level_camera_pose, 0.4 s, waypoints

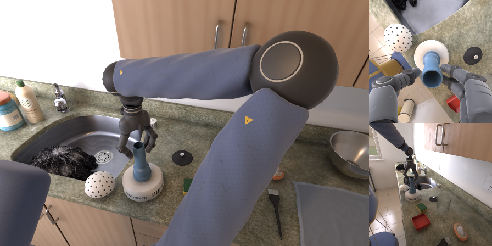R -158 619 619, 0 100 -1, 76 1 65, 45, tips 0 -35 176, 15 33 178, -15 33 178. Camera 1748, 1 62 79, 100 -2 0
R460655405500600499576501565045t500500500i500500500m500500500

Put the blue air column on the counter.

R460655405500600499600500491056t500495501i500506500m500507500
